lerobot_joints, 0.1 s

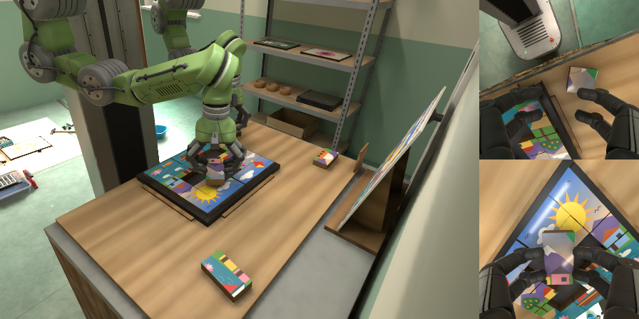R joints -17 -20 88 44 122 145 -83, 473 -82 909, 0 0 -100, -75 -66 1, 38, tips 18 -27 130, 18 26 130, -18 26 130, -18 -27 130. L joints -17 -53 83 86 70 -158 -28, 342 118 897, 0 -1 -100, 41 91 -1, 48, tips 18 32 130, 18 -32 130, -18 -32 130, -18 32 130. Torso joints 686. Base. Camera 858 -512 1323, -49 68 -55, 79 61 5
{"right_j1.pos": -16.6, "right_j2.pos": -20.0, "right_j3.pos": 87.9, "right_j4.pos": 43.6, "right_j5.pos": 121.6, "right_j6.pos": 145.5, "right_j7.pos": -83.2, "right_grip.pos": 30, "right_thumb_x.pos": 18.4, "right_thumb_y.pos": -27.3, "right_thumb_z.pos": 130.5, "right_index_x.pos": 18.4, "right_index_y.pos": 26.4, "right_index_z.pos": 130.0, "right_middle_x.pos": -18.4, "right_middle_y.pos": 26.3, "right_middle_z.pos": 130.1, "right_ring_x.pos": -18.4, "right_ring_y.pos": -26.7, "right_ring_z.pos": 130.1, "left_j1.pos": -16.6, "left_j2.pos": -52.8, "left_j3.pos": 83.4, "left_j4.pos": 86.1, "left_j5.pos": 69.6, "left_j6.pos": -158.4, "left_j7.pos": -28.5, "left_grip.pos": 38, "left_thumb_x.pos": 18.4, "left_thumb_y.pos": 31.8, "left_thumb_z.pos": 130.2, "left_index_x.pos": 18.4, "left_index_y.pos": -32.0, "left_index_z.pos": 130.0, "left_middle_x.pos": -18.4, "left_middle_y.pos": -31.8, "left_middle_z.pos": 130.1, "left_ring_x.pos": -18.4, "left_ring_y.pos": 32.0, "left_ring_z.pos": 130.3, "t1.pos": 685.5, "forward.pos": 0.0, "left.pos": 0.0, "turn_left.pos": 0.0}

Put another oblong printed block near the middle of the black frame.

{"right_j1.pos": -20.7, "right_j2.pos": -19.8, "right_j3.pos": 88.9, "right_j4.pos": 41.8, "right_j5.pos": 122.5, "right_j6.pos": 144.3, "right_j7.pos": -104.2, "right_grip.pos": 18, "right_thumb_x.pos": 18.4, "right_thumb_y.pos": -22.3, "right_thumb_z.pos": 128.4, "right_index_x.pos": 18.4, "right_index_y.pos": 18.4, "right_index_z.pos": 127.0, "right_middle_x.pos": -18.4, "right_middle_y.pos": 18.3, "right_middle_z.pos": 127.1, "right_ring_x.pos": -18.4, "right_ring_y.pos": -18.7, "right_ring_z.pos": 127.1, "left_j1.pos": -12.3, "left_j2.pos": -54.8, "left_j3.pos": 82.4, "left_j4.pos": 89.6, "left_j5.pos": 71.0, "left_j6.pos": -160.5, "left_j7.pos": -33.5, "left_grip.pos": 38, "left_thumb_x.pos": 18.4, "left_thumb_y.pos": 31.8, "left_thumb_z.pos": 130.2, "left_index_x.pos": 18.4, "left_index_y.pos": -32.1, "left_index_z.pos": 130.0, "left_middle_x.pos": -18.4, "left_middle_y.pos": -31.9, "left_middle_z.pos": 130.1, "left_ring_x.pos": -18.4, "left_ring_y.pos": 32.1, "left_ring_z.pos": 130.3, "t1.pos": 684.0, "forward.pos": 0.1, "left.pos": 0.0, "turn_left.pos": 0.0}
